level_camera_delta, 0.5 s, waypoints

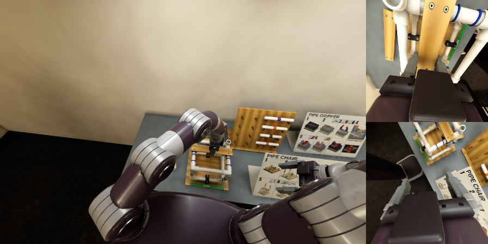R 391 599 199, -48 84 24, 44 0 90, 94. L 169 789 426, 0 100 0, -14 0 -99, 44. Base. Camera 988, 0 78 63, 100 0 0

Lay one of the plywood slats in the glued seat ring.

R500500501 L500500500500499500517 B500500500
